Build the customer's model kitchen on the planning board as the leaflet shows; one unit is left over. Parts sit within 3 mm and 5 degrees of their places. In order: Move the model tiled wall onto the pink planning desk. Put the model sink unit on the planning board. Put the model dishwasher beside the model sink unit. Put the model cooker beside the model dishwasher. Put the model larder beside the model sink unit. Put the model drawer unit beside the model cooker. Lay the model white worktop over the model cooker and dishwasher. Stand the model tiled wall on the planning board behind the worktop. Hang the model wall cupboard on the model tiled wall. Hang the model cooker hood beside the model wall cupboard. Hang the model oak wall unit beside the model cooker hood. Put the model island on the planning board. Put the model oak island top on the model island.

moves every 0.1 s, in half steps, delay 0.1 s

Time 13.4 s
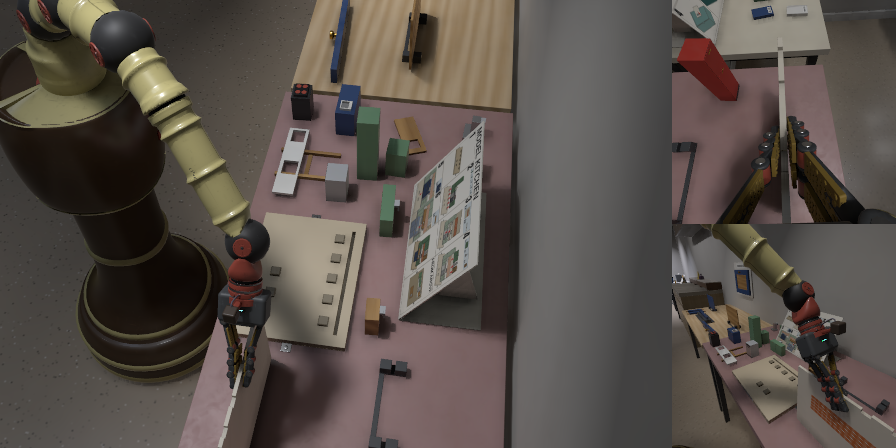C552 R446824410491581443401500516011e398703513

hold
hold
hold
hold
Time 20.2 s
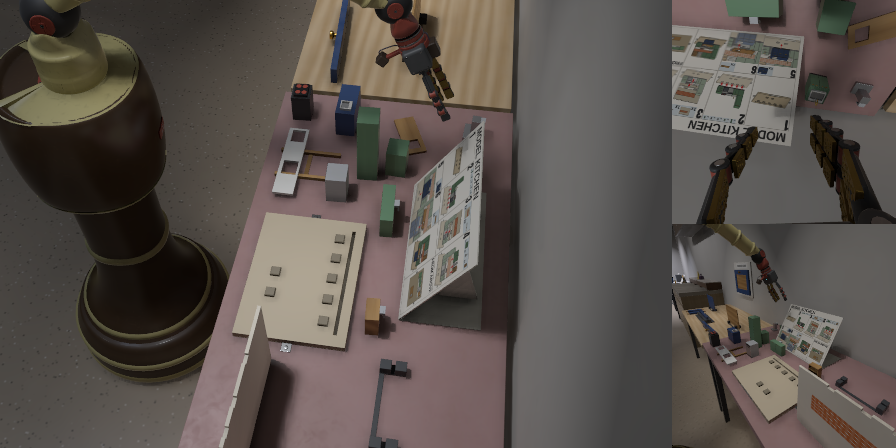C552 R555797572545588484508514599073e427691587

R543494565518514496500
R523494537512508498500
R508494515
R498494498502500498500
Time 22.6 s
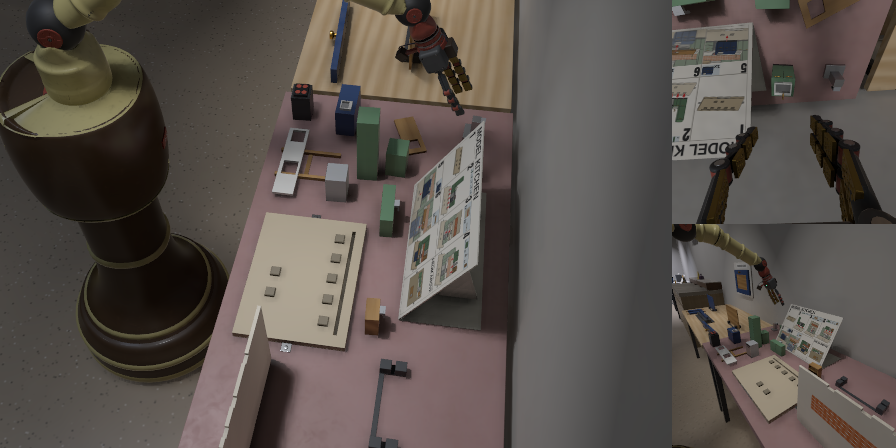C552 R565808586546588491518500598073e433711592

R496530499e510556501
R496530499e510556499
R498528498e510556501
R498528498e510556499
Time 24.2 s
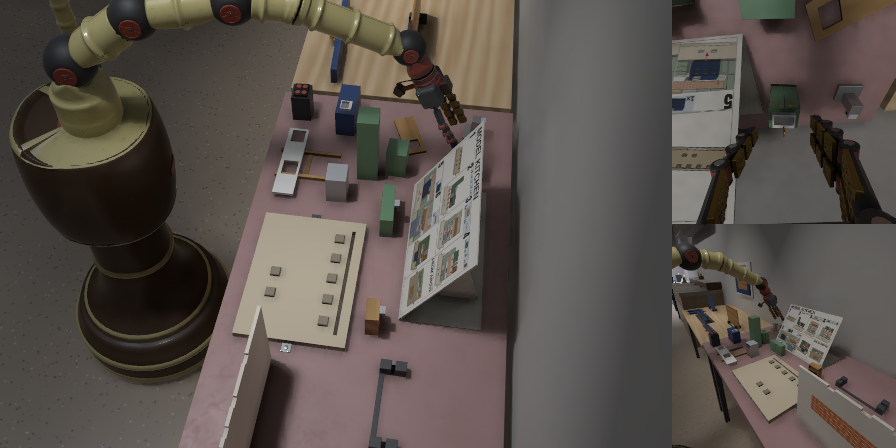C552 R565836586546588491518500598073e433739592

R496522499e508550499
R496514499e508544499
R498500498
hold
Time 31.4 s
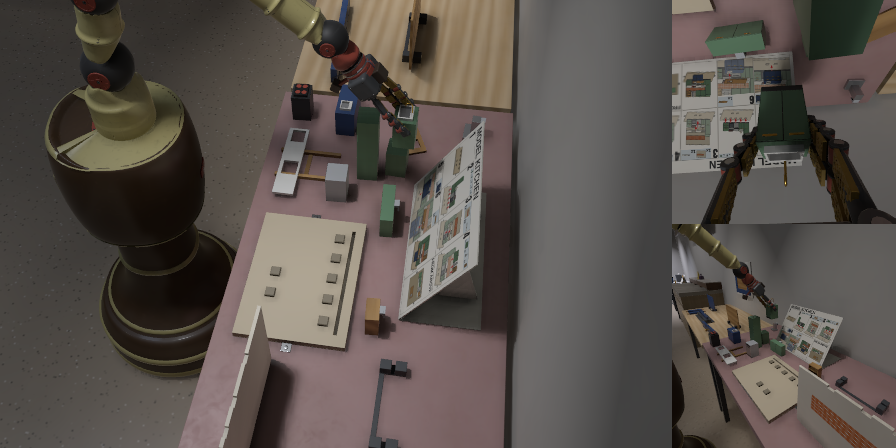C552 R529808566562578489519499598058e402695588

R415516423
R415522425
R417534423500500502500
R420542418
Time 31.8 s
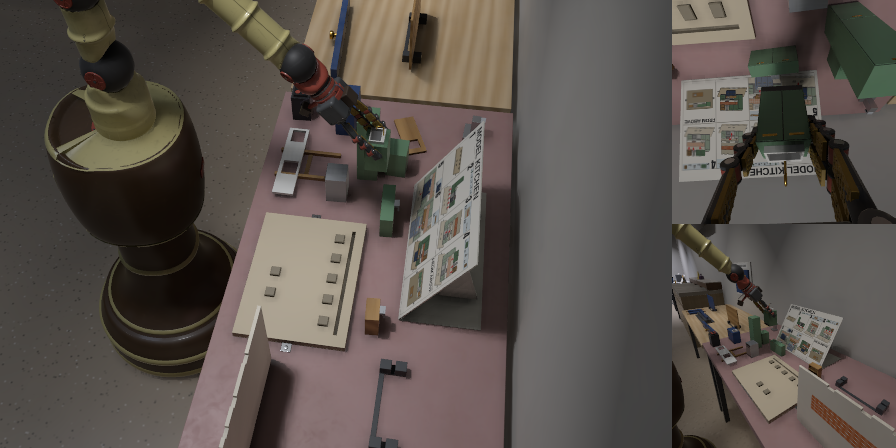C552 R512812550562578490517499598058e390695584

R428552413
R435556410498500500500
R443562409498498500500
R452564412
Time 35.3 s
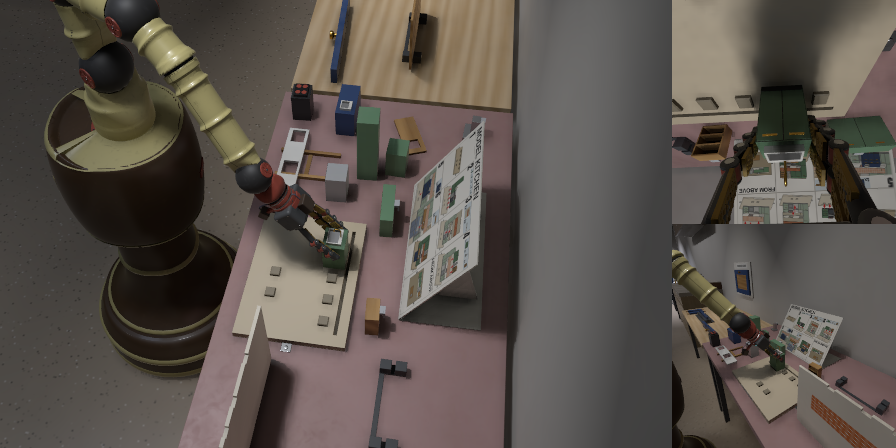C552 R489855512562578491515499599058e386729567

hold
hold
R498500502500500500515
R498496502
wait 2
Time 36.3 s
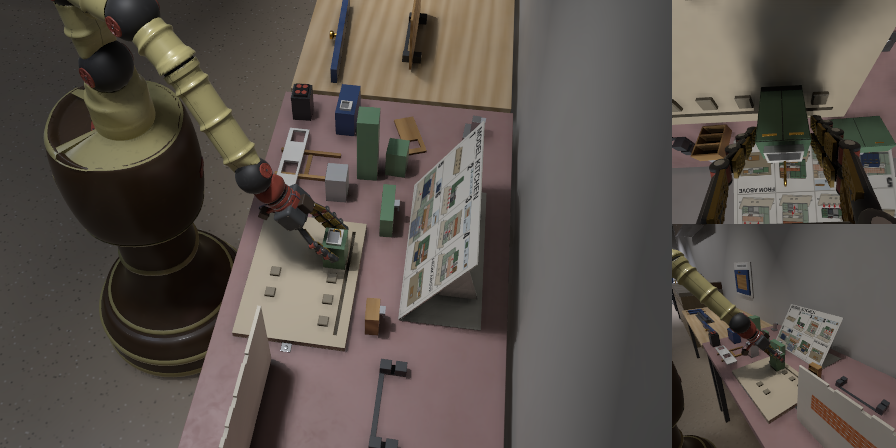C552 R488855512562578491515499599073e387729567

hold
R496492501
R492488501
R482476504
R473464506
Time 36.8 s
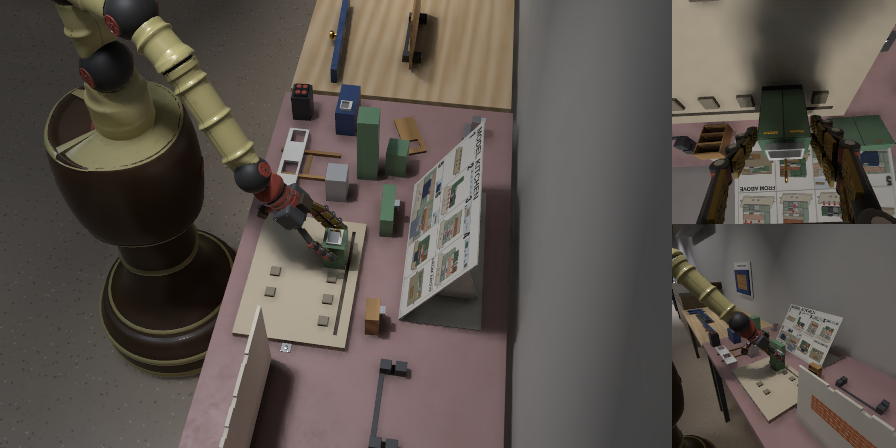C552 R488854512562578491515499599073e386728567

R463452507
R459448508502500502500
R459446512512506500500
R463448513524510501500
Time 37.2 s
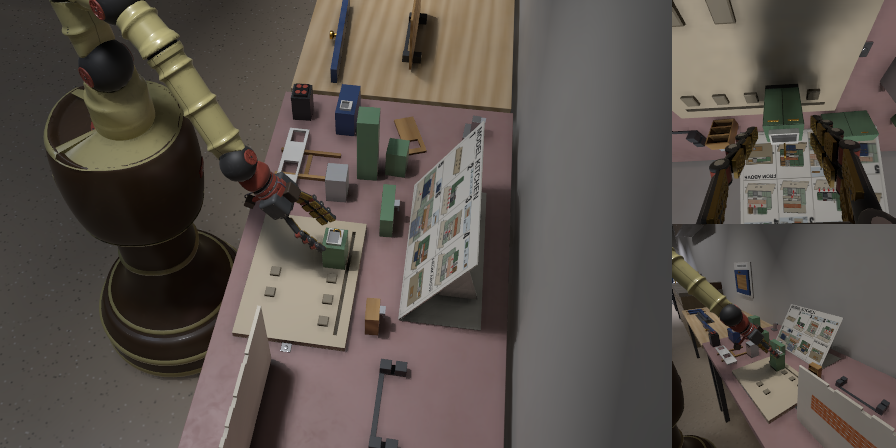C552 R480844514562578492516498599073e380722571

R470454518536514501500
R477462521545518502500
R486468530549522505500
R493470539552524511500
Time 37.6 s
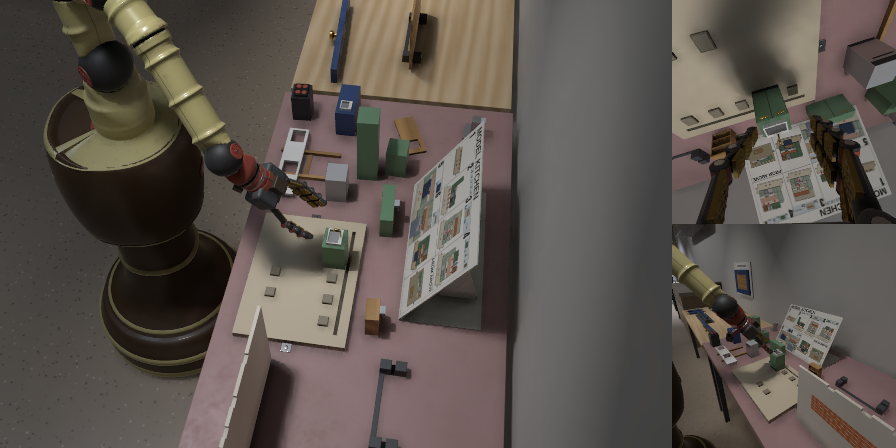C552 R475835517561579505528472592073e377713570

R500476546553524515500
R505482550551524517500
R509488549547524520500
R512490547543522522503
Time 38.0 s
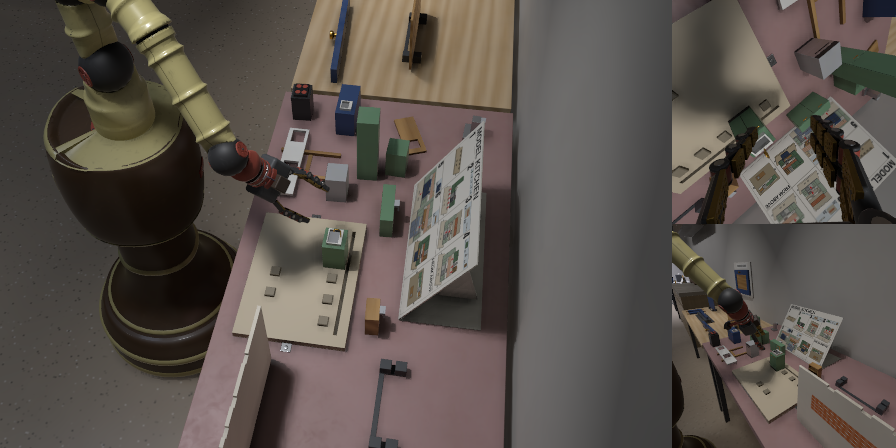C552 R475831526556580523547447570073e380707567

R514496543540520525500
R516498540536520525500
R520500542534522530500
R520502544535524534500
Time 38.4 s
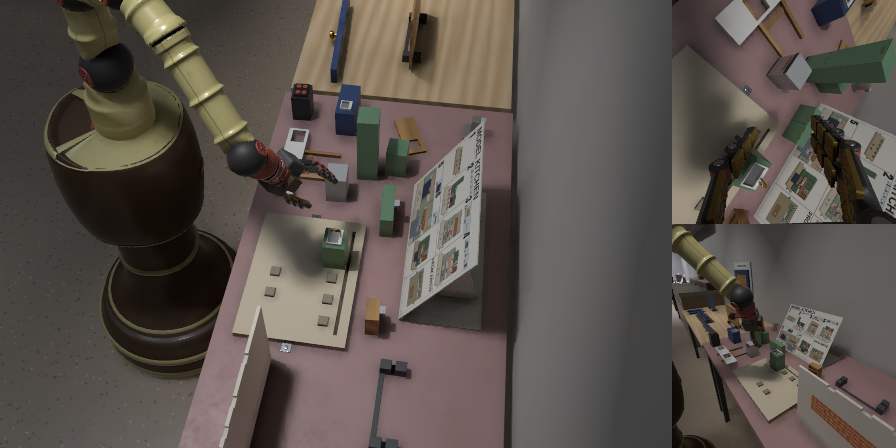C552 R479831535546581538567441545076e387707563

R522506543533524536500
R520508542529524538500
R520510540526524539500
R517510538524524539500
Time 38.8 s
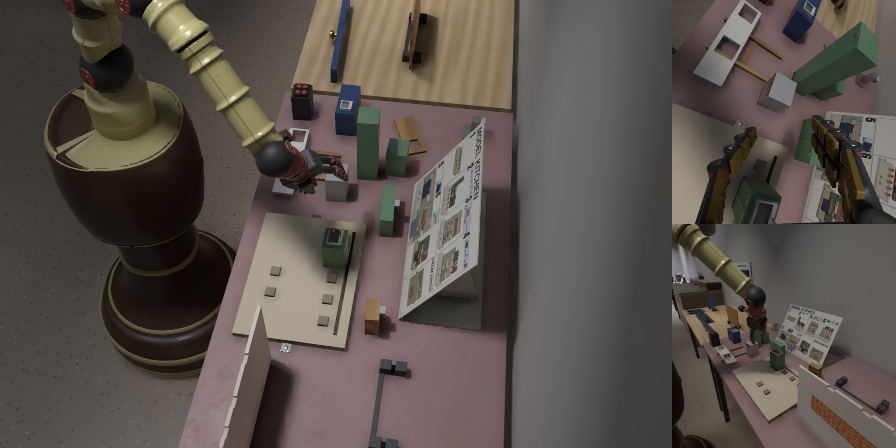C552 R484833543531581549587455519076e397709559

R514516541520524542500
R513520539516526544500
R509526539512524543500
R507530535509522539500
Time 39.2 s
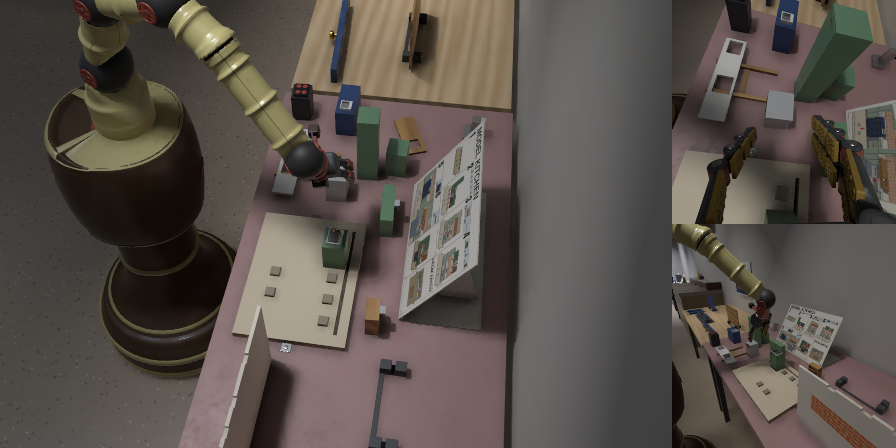C552 R488837551515581556599483497076e408713557

R502532532506516525500
R502528528502508514500
R499520520
R498510512
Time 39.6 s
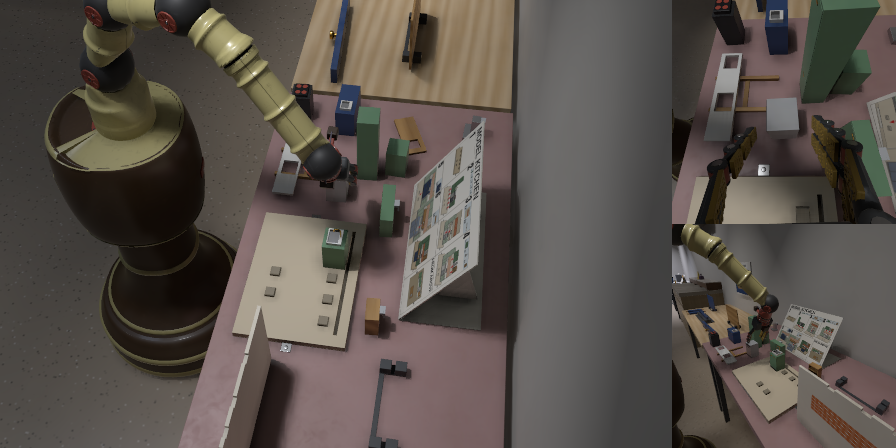C552 R489844557506581558599501488076e416718557

hold
hold
hold
R499500504
R499504508
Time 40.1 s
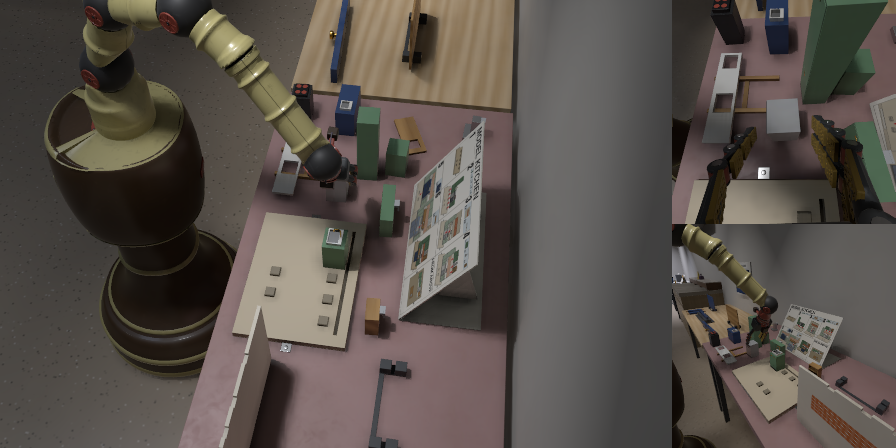C552 R489845558506581558599501488076e416719558

R498512516
R499520522502500500500
R500528526
R500532528
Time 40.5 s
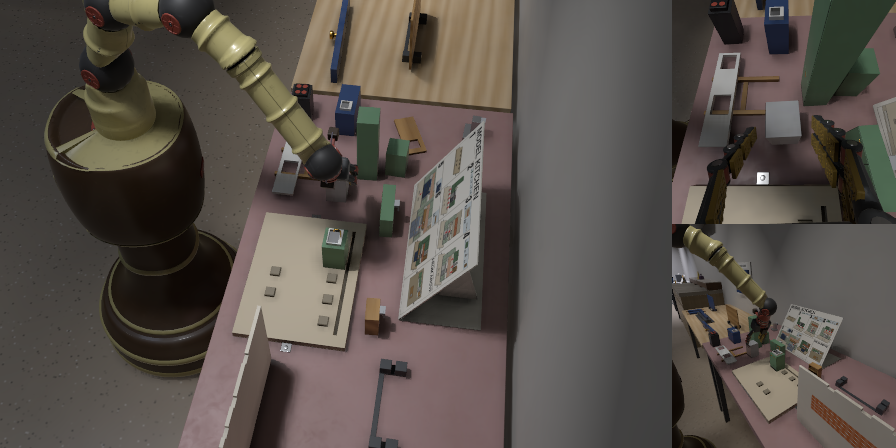C552 R489848561506581558599501488076e417720558

R500534530
R500534530500500498487
R499524520
R500512512
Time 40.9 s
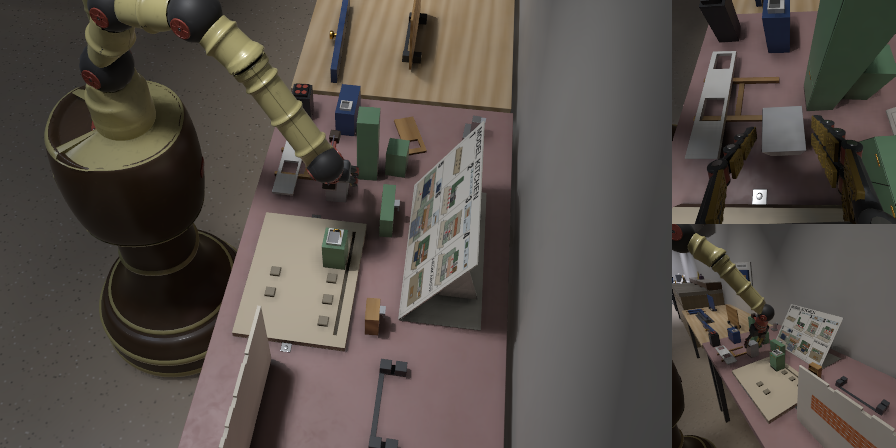C552 R489856566506581559599501488076e421724559

hold
hold
R498496502500500500473
hold
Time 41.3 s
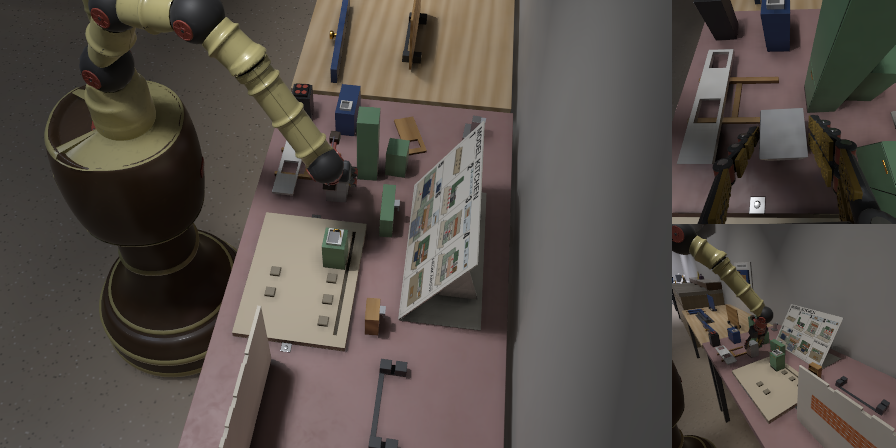C552 R490858568507581559599500488065e421725560

hold
hold
hold
hold
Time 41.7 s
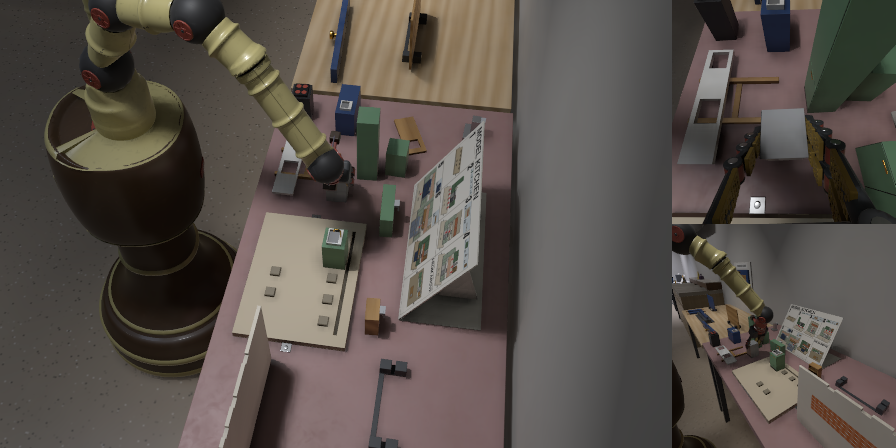C552 R490858568507581559599500488053e421725560

hold
R498498502498500500490
hold
hold
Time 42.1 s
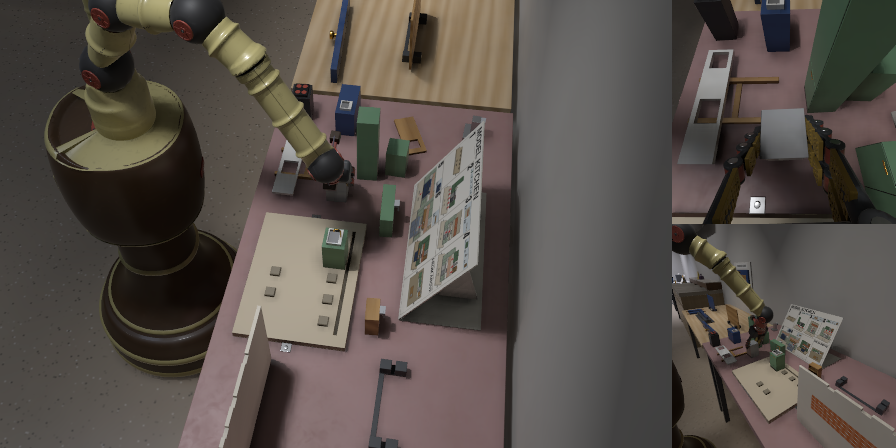C552 R490858568506581558599501488053e421725560

hold
hold
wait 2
R498494500
R498486500
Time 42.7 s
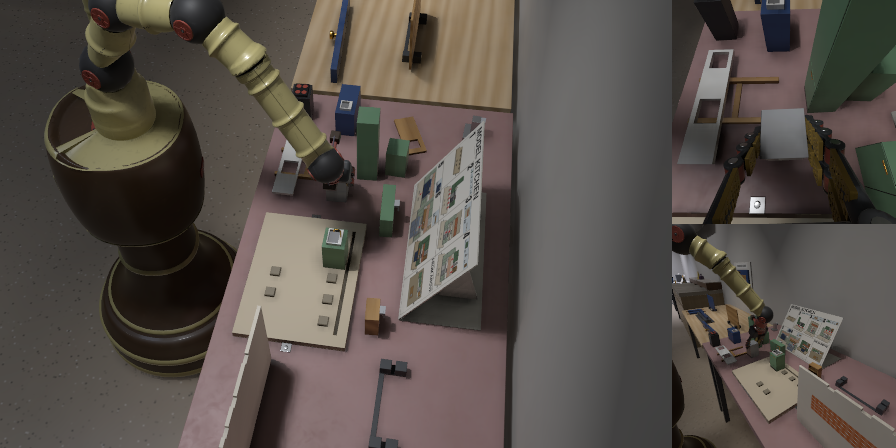C552 R490858568507581559599501488053e421725560

R498468500
R498448500
R497432494
R496424484
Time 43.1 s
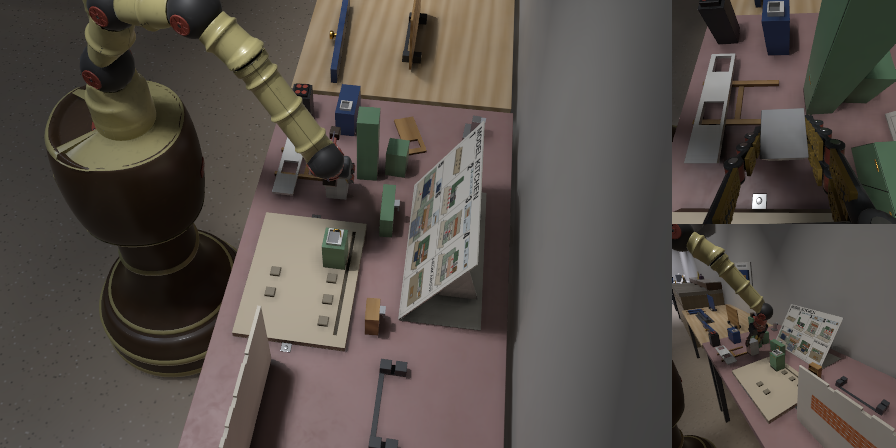C552 R490853567507581558599500488053e419721561

R494418469502500500500
R492414455
R489414437500502500500
R485420423
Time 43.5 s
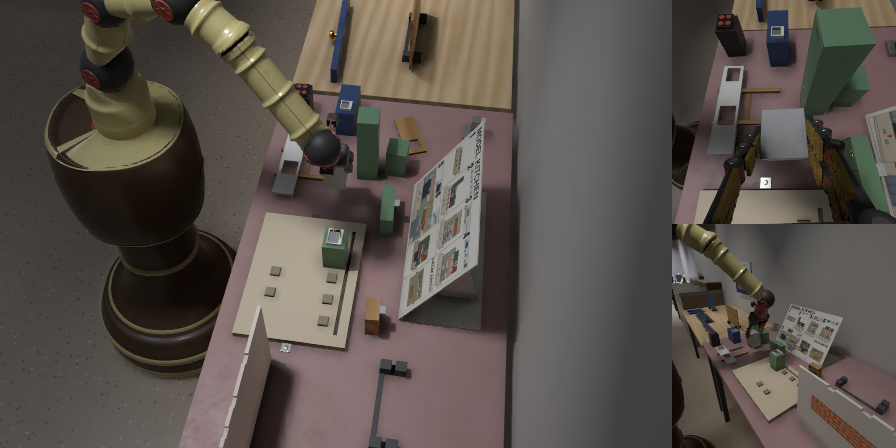C552 R489837561508581558599500487053e413714561

R484430411
R483442403
R484454397
R486462397
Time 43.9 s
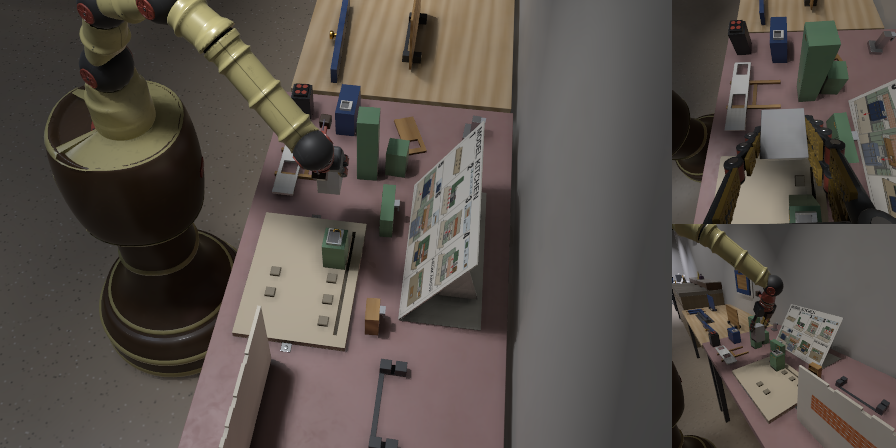C552 R486822543508581558599500487053e408710555

R488470401500502500500
R491478404
R493486402
R498494397
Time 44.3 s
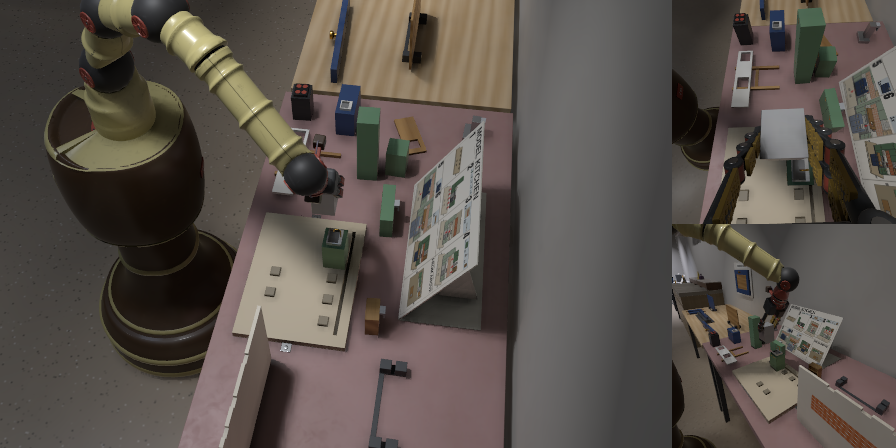C552 R483816521508581559599500486053e407714545

R502506397
R505520400500502500500
R507542420
R509562444
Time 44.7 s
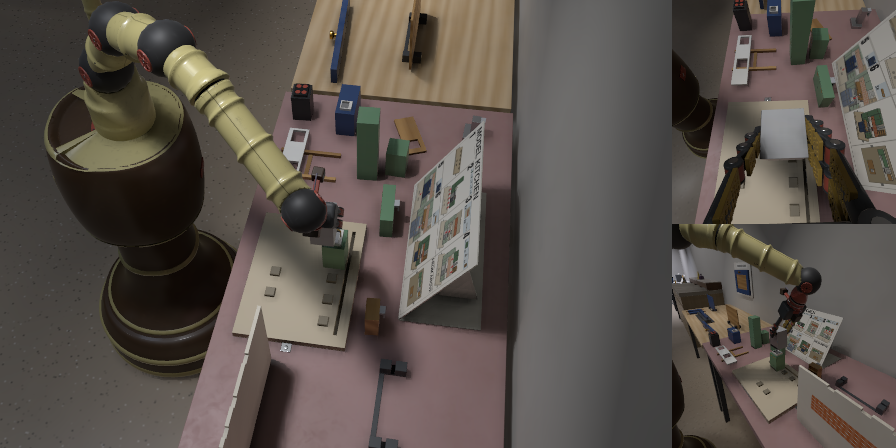C552 R484817499508581559599500486053e411725531

R509578475
R508584497498502498500
R506582511
R504574516
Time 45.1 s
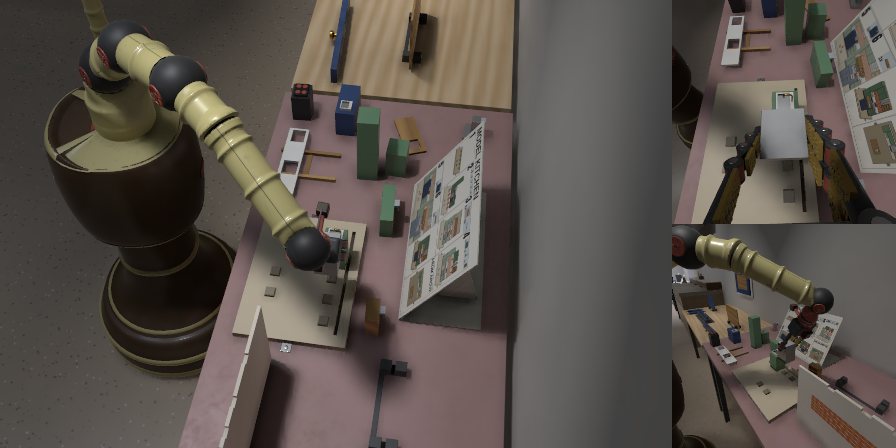C552 R486833491508580559599500485053e414738524

R502560514
R500550514
R499532510
R499514506
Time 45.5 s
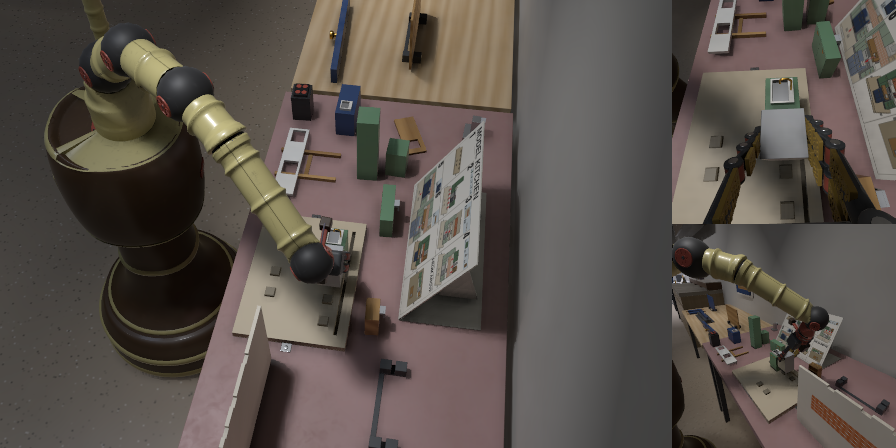C552 R487847494509581559599500485053e417744523

hold
hold
hold
hold
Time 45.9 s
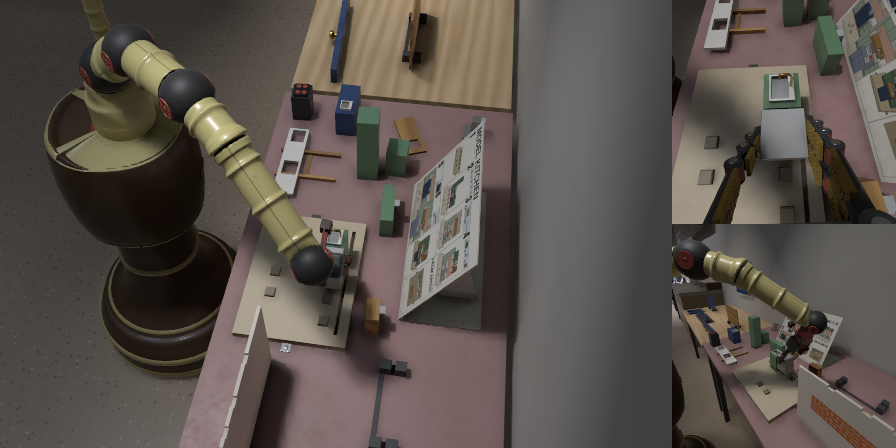C552 R487849494509581558599500485053e417744523

R499496504
R497498506
R497500510
R498500512
R499502510
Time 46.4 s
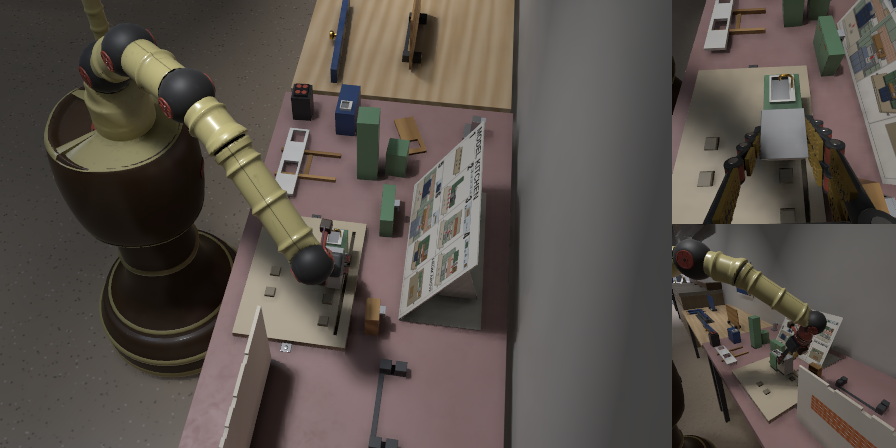C552 R487850495509581558599500485053e417744524

R499506504
R498510502
R498508500
R498506502
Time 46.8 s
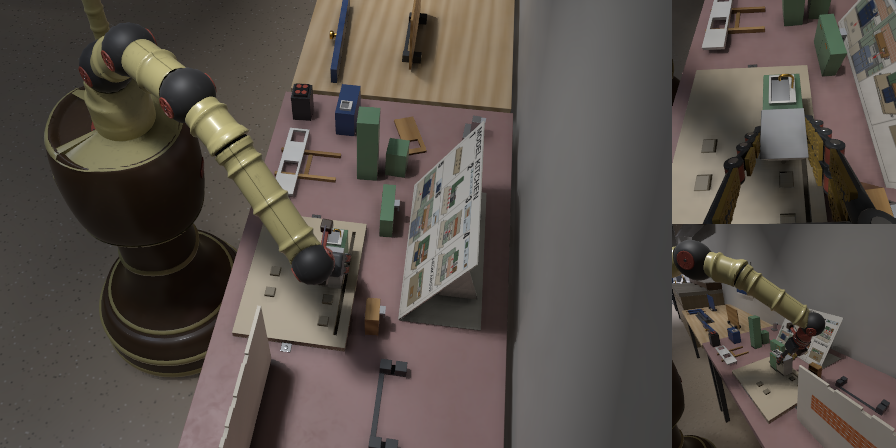C552 R487852496509581558599500485053e418745524

R496506503
R496508503
hold
hold
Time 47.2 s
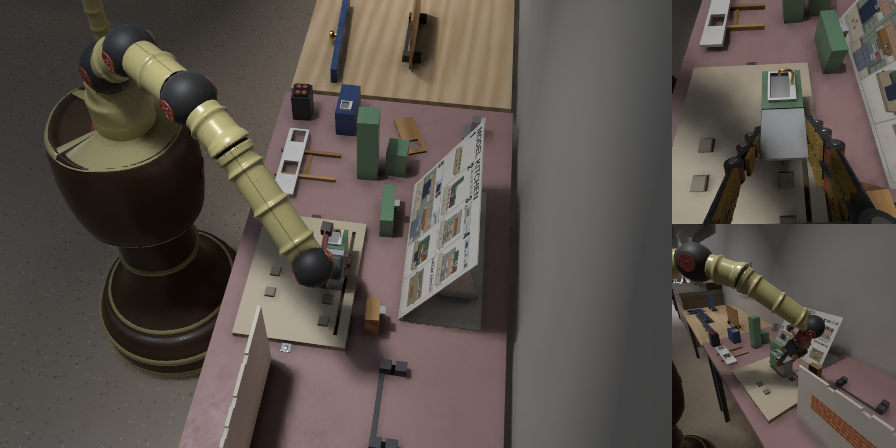C552 R487854496509581559599500485053e418746523

R496500503498500500515
R496498503
R496496503
hold
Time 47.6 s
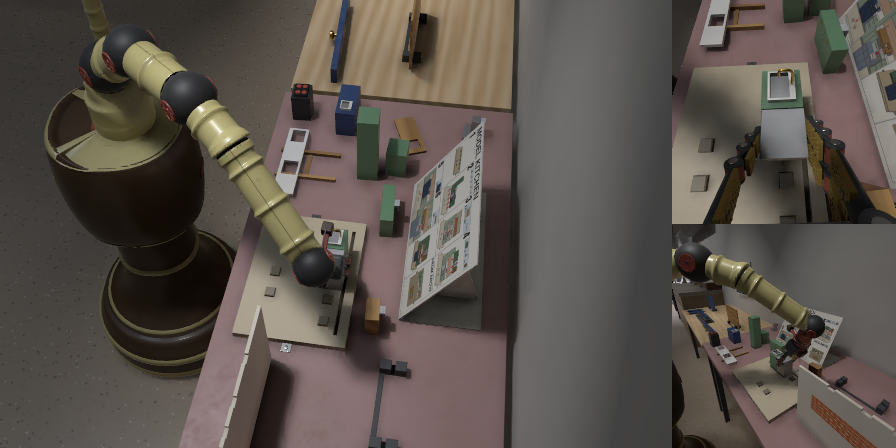C552 R487854496509581558599500485053e418746523

hold
hold
R498496502500500500500
hold
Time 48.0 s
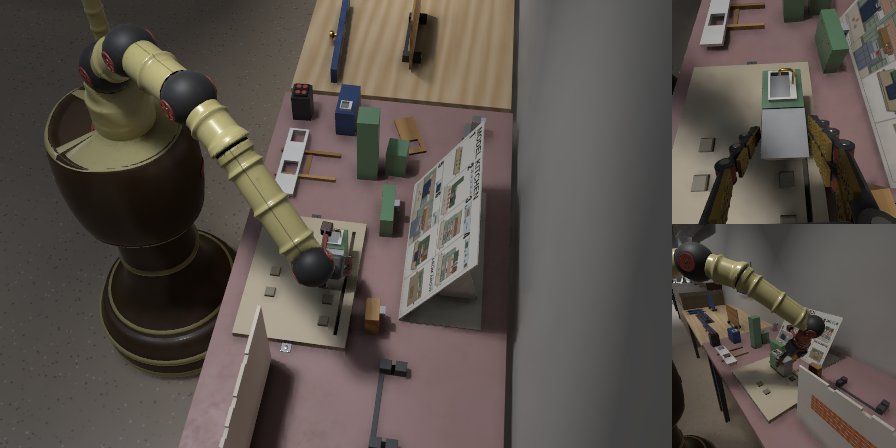C552 R487854496509581558599500484068e418746523

hold
R498492500
R497486496
R496472484
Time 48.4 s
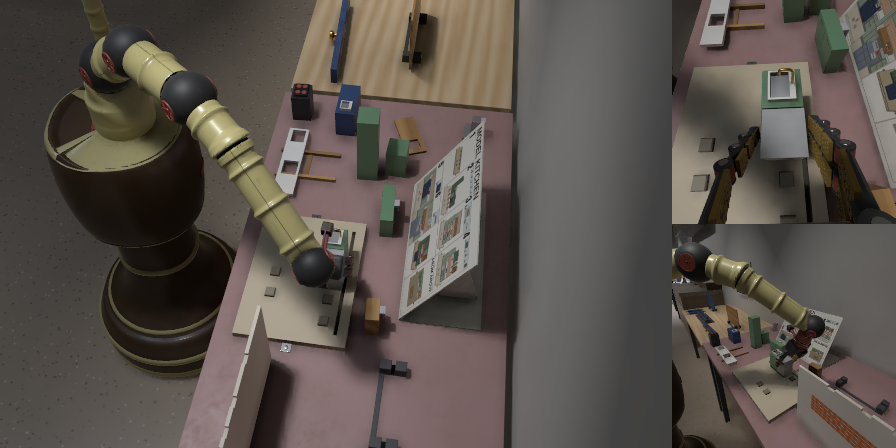C552 R487854496509581558599500485068e418746523

R493458475
R492446469
R490440473
R485436496
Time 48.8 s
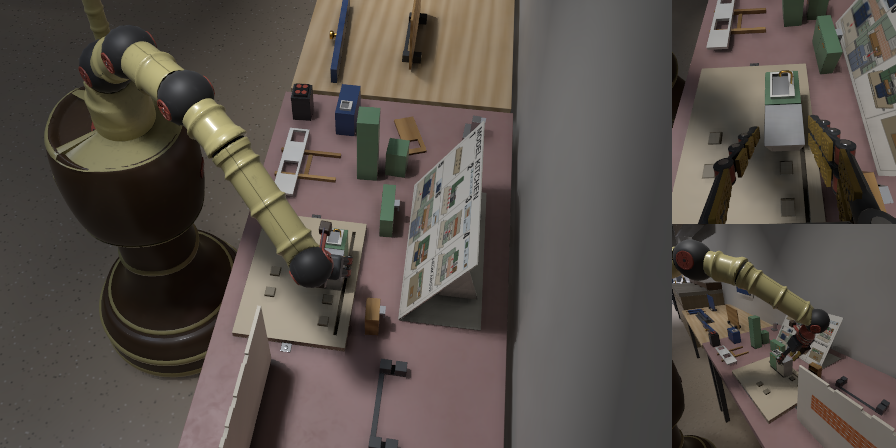C552 R486846491509581558599500484068e416744522

R481432523500500500503
R478436562500498500500
R476446590
R475460610
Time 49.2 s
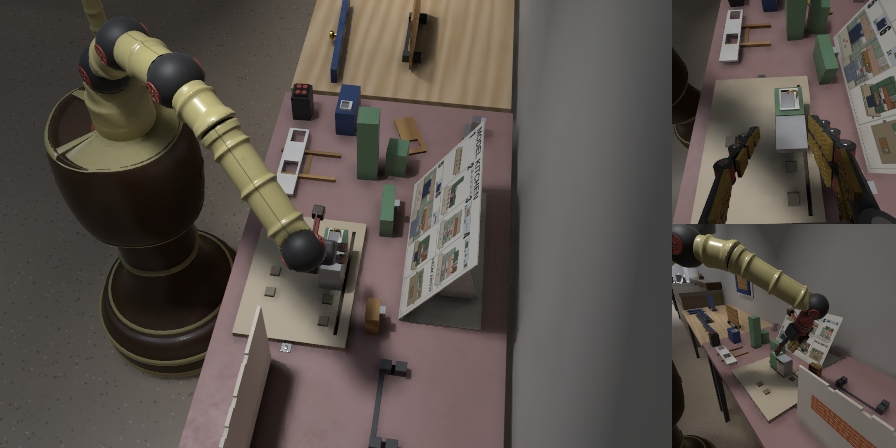C552 R483834495509581558599500484068e413733527

R476468616500498500504
R476476616e483448567
R477482614e483456565
R478488616502498502500e484462561
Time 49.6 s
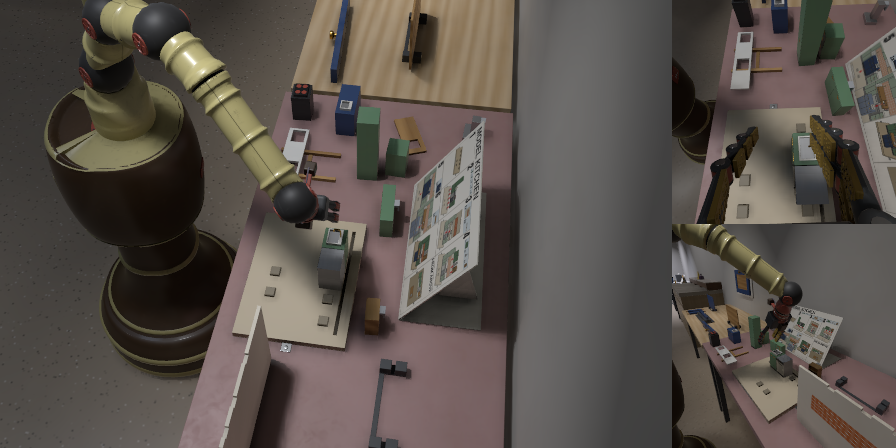C552 R478827518509581558599500485072e407717541

R480490616e486464558
R480496618500498500503e486468558
R480500620500498500500e484472559
R480502620
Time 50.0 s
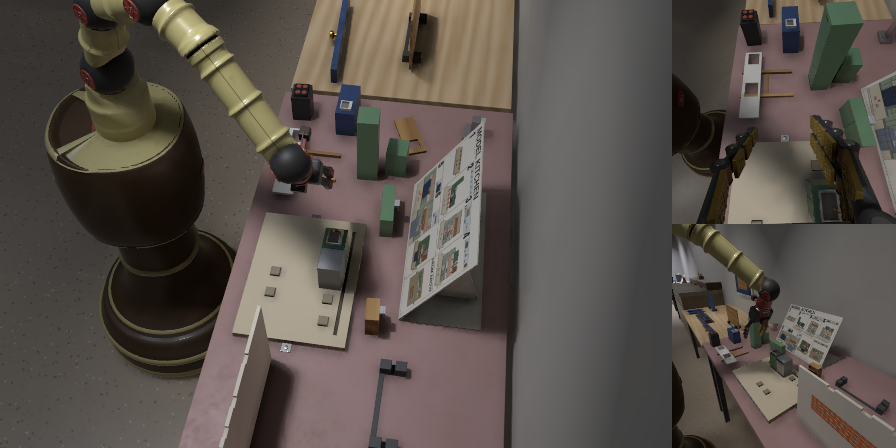C552 R474826542508581558599500486075e402708555

R480504618
R482504616502498500500
R482506616
R484508617502498500500
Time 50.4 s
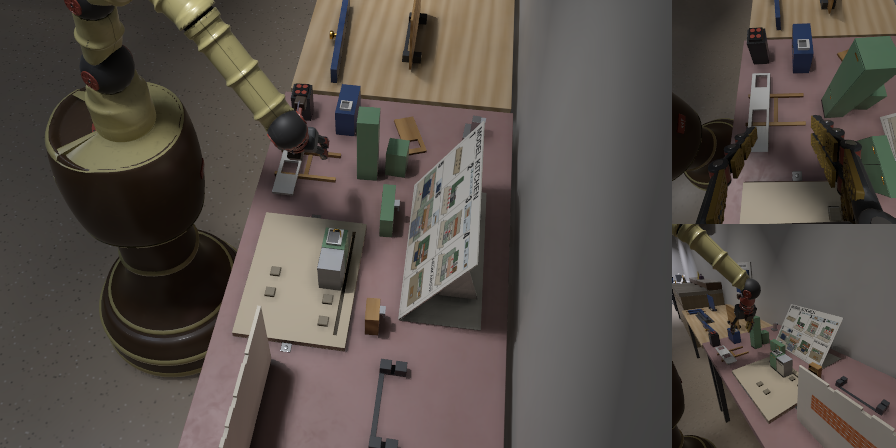C552 R471827567507581558599500487075e398702568

R482510622
R482512622
R482512620500498500500
R482512616
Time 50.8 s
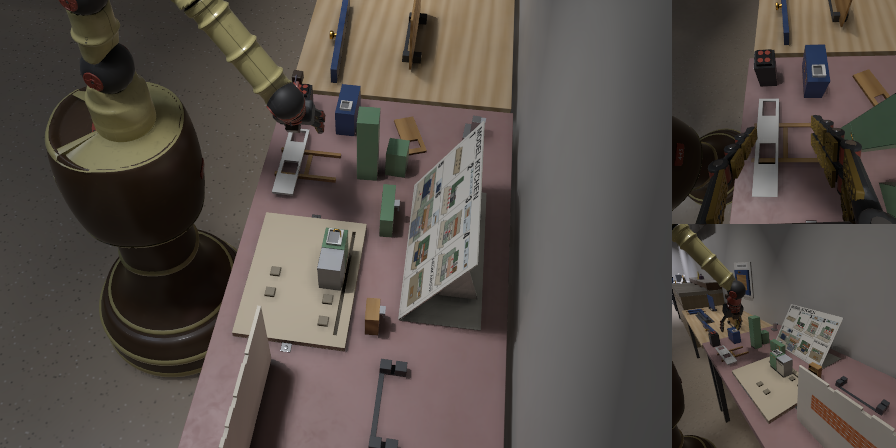C552 R468830592507581558599500488075e395699579

R483514613
R483518609
R482522605502498500500
R486528593
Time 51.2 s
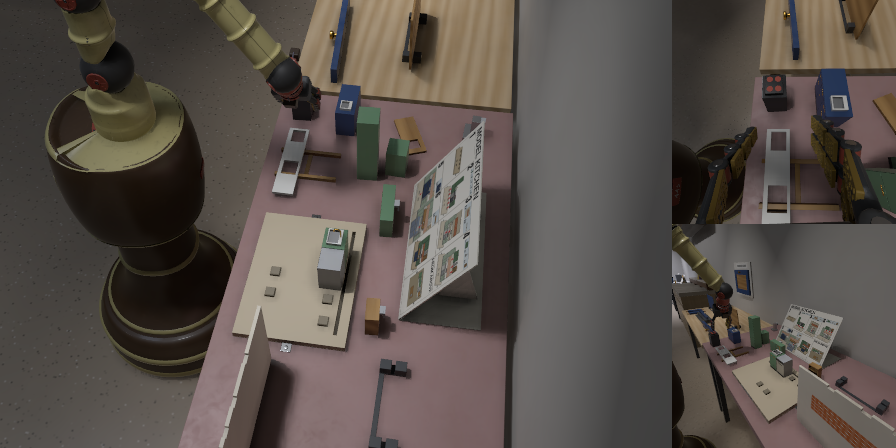C552 R465834615506582557599501489075e393698588

R491534578
R496538557
R499536540
R501526522
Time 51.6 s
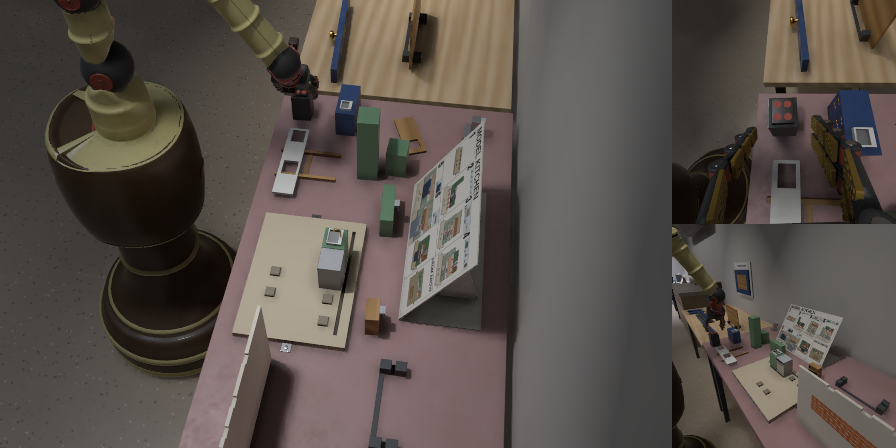C552 R463841632505582557600501490075e396701595

R501512508
hold
R498498500
hold
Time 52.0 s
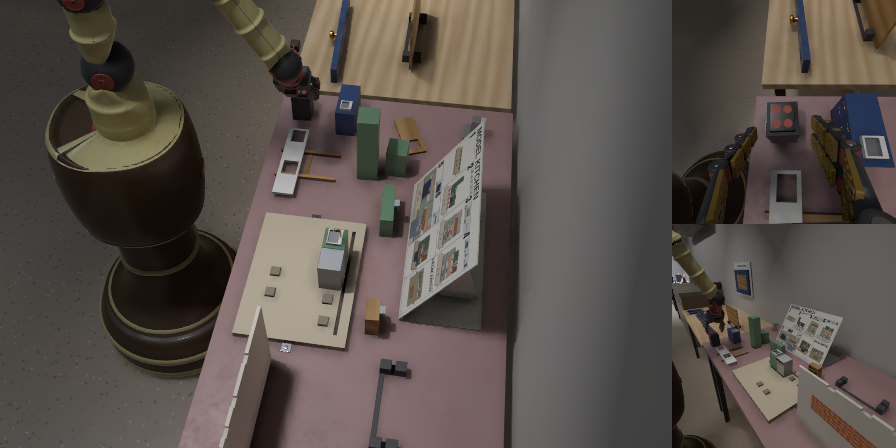C552 R463845636505581558600501490075e399703596

R498498498
hold
hold
R497498496
R497498494
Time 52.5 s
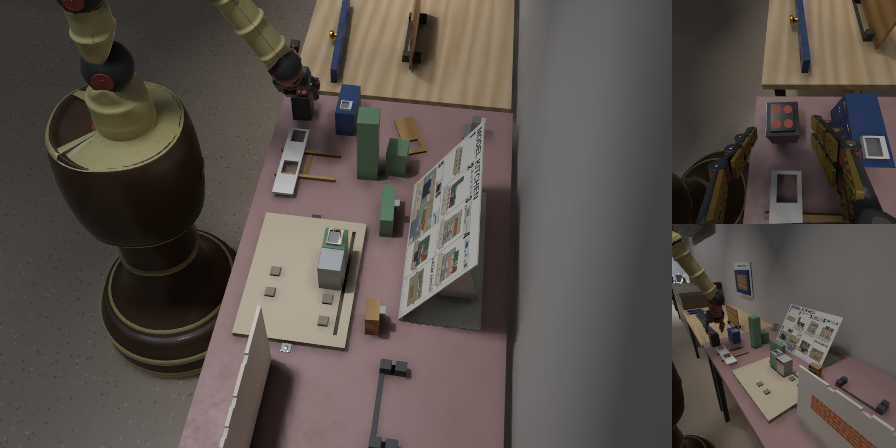C552 R463845636505581558600501490075e399703596

hold
hold
hold
R498502500
R499510506502502500500
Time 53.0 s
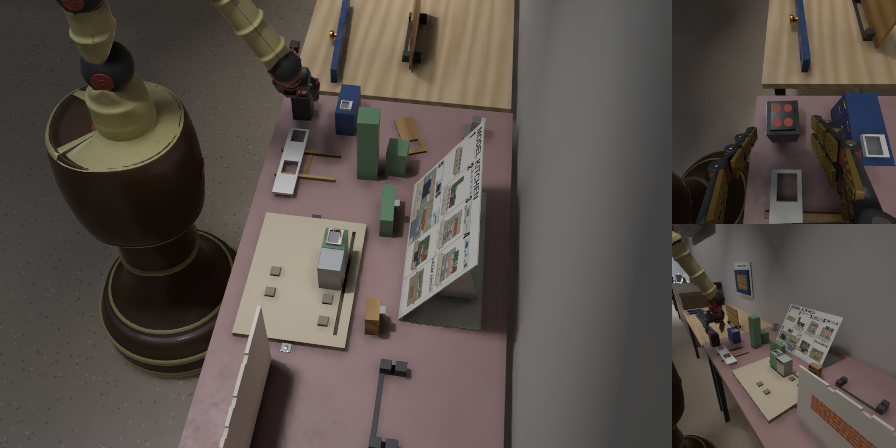C552 R463845635505581558600501490075e399703596

R498526516
R500536526500504498500
R500542530
R500542530500500500488
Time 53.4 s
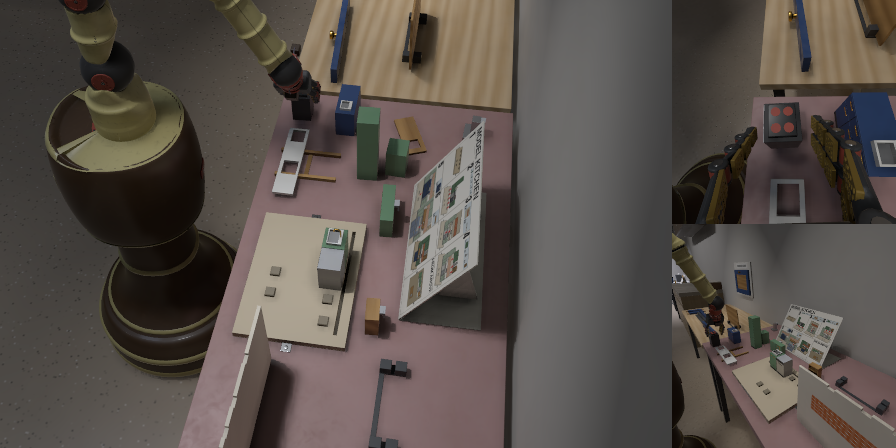C552 R463852640507581558599500488075e402706597

R501532522
R500518514
R499506504
hold
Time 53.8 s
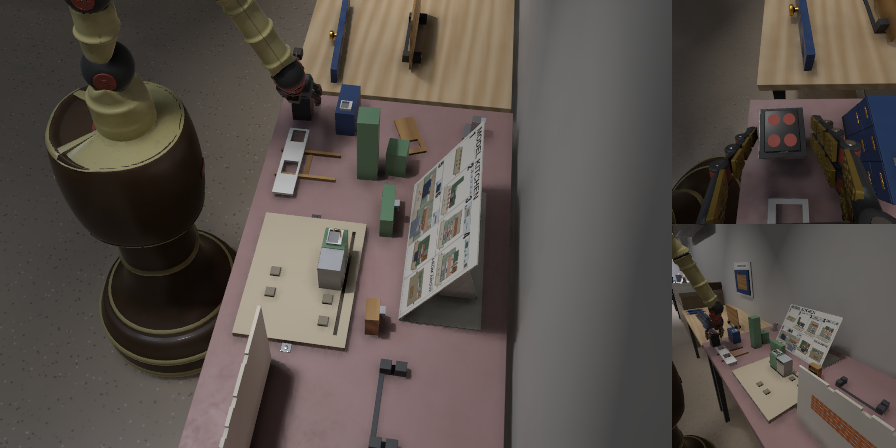C552 R464858644506581558599501489072e407711600

hold
R498496498500502500482
hold
hold
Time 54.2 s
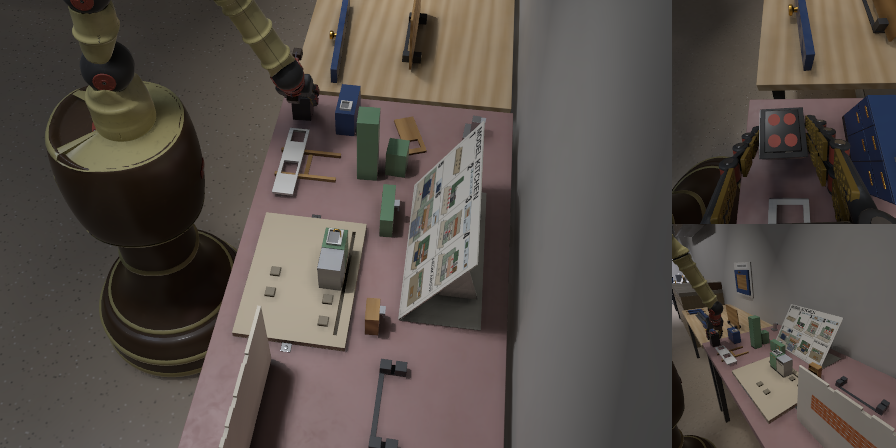C552 R464859644506581558599501488056e407711600

hold
hold
hold
hold
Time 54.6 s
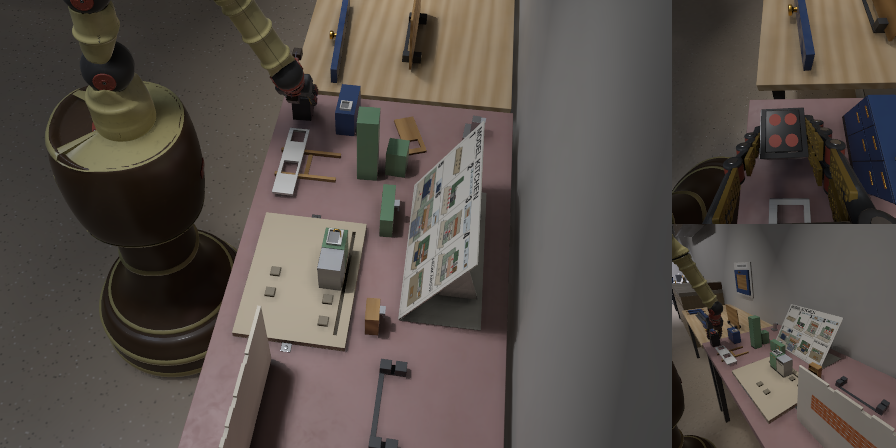C552 R464858644507581558599501488053e407711600

hold
R500492498
R500486498
R499470496
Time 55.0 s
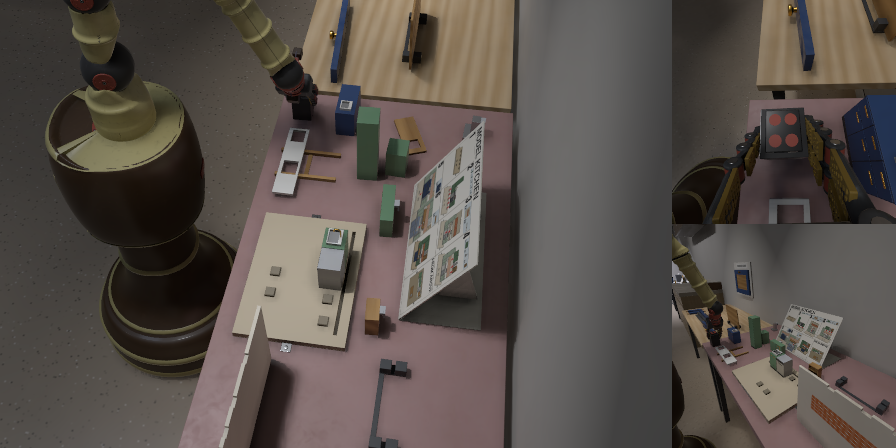C552 R464858644507581558599501488053e407711600

R497454494
R498438482
R497430466
R498428444
